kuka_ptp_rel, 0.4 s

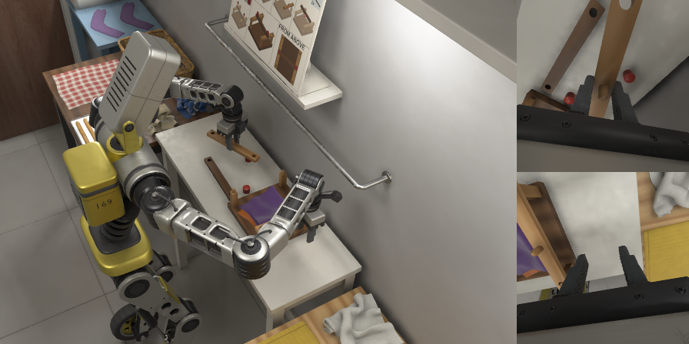R joints 101 69 -98 101 -86 91 33, 428 -357 162, 0 0 -100, -2 -100 0, 46. L joints 71 34 -69 101 76 -103 -6, 445 132 116, 0 0 -100, 93 38 0, 27. Torso joints 436. Base. Camera -246 -1232 1485, 36 61 -70, 87 -49 1

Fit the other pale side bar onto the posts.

R: PTP_REL {A1 1.40, A2 -0.02, A3 -1.76, A4 0.05, A5 0.40, A6 -0.56, A7 -0.05}
L: PTP_REL {A1 5.72, A2 -5.24, A3 -4.68, A4 -2.57, A5 3.71, A6 1.40, A7 20.08}
L: GRIP(0.0)
